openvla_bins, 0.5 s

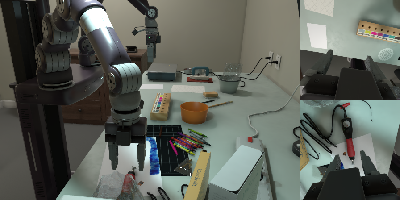R -56 162 617, 1 94 34, -99 -3 10, 58. L 10 -221 1271, 1 94 34, -13 34 -93, 94. Base. Camera 442, -1 -94 -34

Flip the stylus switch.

120 158 100 128 134 131 0 128 128 128 128 128 128 255 128 128 128
